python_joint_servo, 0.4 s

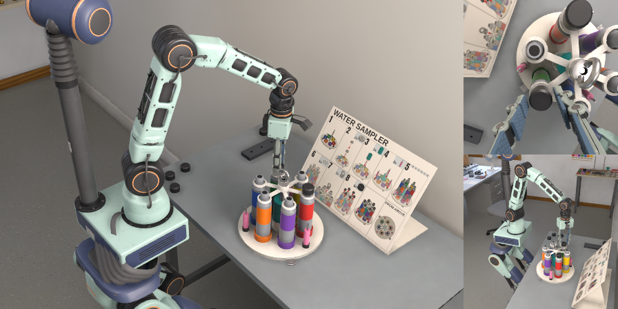R joints 23 12 8 112 -2 56 40, 434 -116 205, 0 0 -100, -81 -59 0, 45. Torso joints 293. Base. Camera -561 -1100 1264, 51 62 -59, 77 -64 0
arm.servo_j([0.406, 0.215, 0.142, 1.952, -0.038, 0.972, 0.690])
arm.gripper.move(0.045)
torso.move(0.293)
base.move(0.000, 0.000, 0.000)

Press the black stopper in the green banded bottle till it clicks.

arm.servo_j([0.406, 0.192, 0.141, 1.926, -0.033, 1.021, 0.686])
